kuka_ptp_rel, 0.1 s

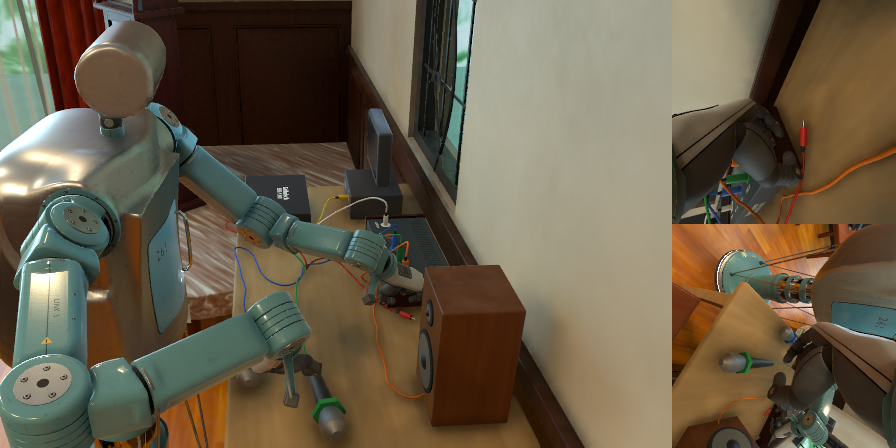R joints 59 76 -55 119 -65 69 40, 405 -245 178, 56 47 -68, -82 44 -37, 10, tips 17 29 107, 18 65 107, 7 43 74. L joints 50 4 -43 71 -13 -91 37, 598 169 34, -9 43 -90, -98 -20 0, 17, tips 17 -24 106, 17 -69 107, 6 -44 74. Torso joints 303. Base. Camera 462 -1061 862, -1 89 -46, 100 1 1

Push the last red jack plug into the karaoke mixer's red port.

R: GRIP(9.9)
L: PTP_REL {A1 -0.29, A2 0.14, A3 -0.02, A4 -0.48, A5 -0.07, A6 0.74, A7 0.24}
L: GRIP(16.8)
